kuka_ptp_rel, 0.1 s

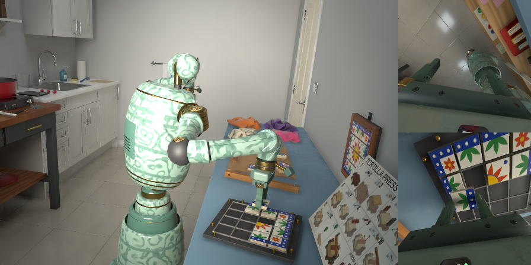R joints 115 130 -90 107 -140 127 -16, 167 -639 71, 0 1 -100, -79 -61 -1, 49. L joints 118 86 -80 138 161 -134 106, 319 340 165, 0 0 -100, 0 -100 0, 110. Torso joints 247. Base. Camera -489 -1419 569, 44 86 -26, 90 -44 7

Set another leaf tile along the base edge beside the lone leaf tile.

R: PTP_REL {A1 -1.18, A2 1.47, A3 0.52, A4 -2.83, A5 1.19, A6 -1.74, A7 -3.71}
R: GRIP(39.1)
L: PTP_REL {A1 -0.04, A2 -0.02, A3 -0.02, A4 -0.03, A5 -0.06, A6 0.03, A7 -0.05}
